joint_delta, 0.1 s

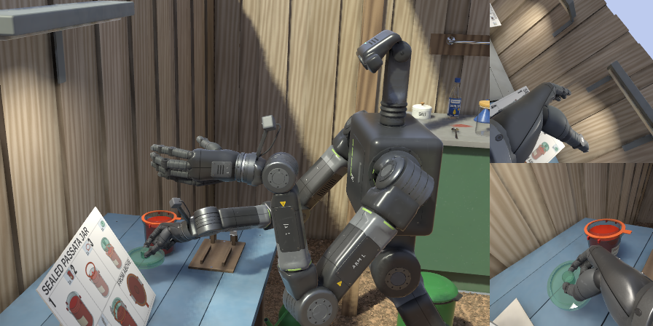R joints 36 5 -41 75 -27 -75 130, 641 -109 922, 72 23 -66, 31 -95 0, 11, tips 14 28 124, 15 64 125, 7 44 64, -10 41 57, -22 41 52. L joints 37 17 12 131 30 -75 94, 499 252 1349, 69 -72 10, -73 -69 2, 96, tips 15 12 123, 21 -106 124, 4 -106 125, -13 -107 122, -28 -104 102. Torso joints 379. Base. Camera 368 1409 1692, 0 -95 -31, -100 0 2

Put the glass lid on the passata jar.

R528525529593546426422489t503518495i503483494m500501499r499501499l500500500 L499500500500500501500500 B500500500
